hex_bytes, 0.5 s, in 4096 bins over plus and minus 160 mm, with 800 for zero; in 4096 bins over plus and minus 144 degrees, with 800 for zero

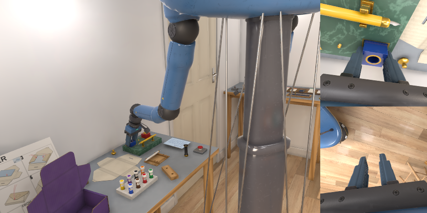R 533 561 1546, 0 100 0, 16 0 99, 26. L -218 643 1400, -27 94 21, -61 0 -79, 41. Base. Camera 697, -2 30 95, 100 7 0

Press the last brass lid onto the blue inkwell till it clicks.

800800800800800800BA57F67FC7D88008008006BE800800800
